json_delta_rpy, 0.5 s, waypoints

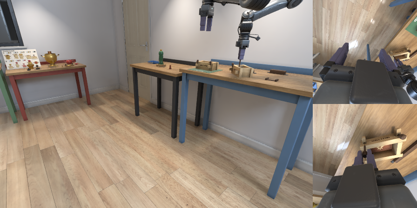R 287 -335 1004, 0 0 -100, 45 -89 0, 16. L 462 -34 1194, 0 0 -100, 0 -100 0, 94. Base. Camera 63 1051 1148, 54 -75 -37, -82 -58 -1

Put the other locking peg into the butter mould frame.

{"right": {"position": {"x": -0.2, "y": 0.8, "z": -16.3}, "rotation": {"roll": -0.5, "pitch": 0.1, "yaw": 0.0}, "grip": 0.00}}
